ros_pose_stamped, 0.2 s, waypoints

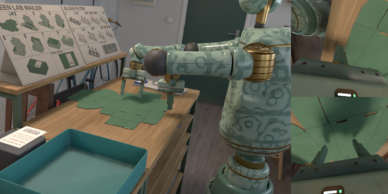R 595 -40 879, -4 36 -93, -100 -7 2, 80. L 380 24 882, -9 -1 -100, 99 9 -9, 0. Base. Camera 128 1212 1321, 28 -90 -32, -94 -33 11
right_pose: {position: {x: 0.5953, y: -0.0396, z: 0.8791}, orientation: {x: -0.717, y: 0.672, z: 0.142, w: 0.121}}
right_gripper: {position: 0.0800}
left_pose: {position: {x: 0.3800, y: 0.0240, z: 0.8821}, orientation: {x: -0.673, y: -0.738, z: 0.032, w: 0.030}}
left_gripper: {position: 0.0000}
base: {forward: 0.0000, left: 0.0000, turn_left: 0.000}

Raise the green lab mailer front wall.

right_pose: {position: {x: 0.5961, y: -0.0386, z: 0.8764}, orientation: {x: -0.717, y: 0.672, z: 0.140, w: 0.121}}
left_pose: {position: {x: 0.3814, y: 0.0260, z: 0.8736}, orientation: {x: -0.686, y: -0.726, z: 0.032, w: 0.031}}
base: {forward: 0.0000, left: -0.0001, turn_left: 0.000}
